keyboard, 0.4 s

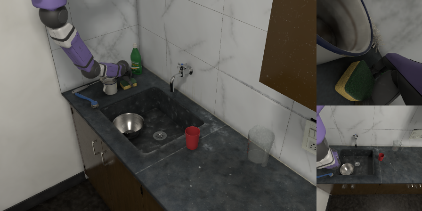R -225 1180 1887, 38 91 19, -45 -1 90, 44, tips 15 5 123, 24 64 123, 6 63 124, -9 31 78, -19 32 71. Base. Camera 2039, -2 59 81, 100 3 0

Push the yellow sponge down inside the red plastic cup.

> d1 r10 x44 thumb 6 44 -20 index -4 -26 -12 middle -2 -25 -13 ring 0 -1 -6 little 2 0 -7
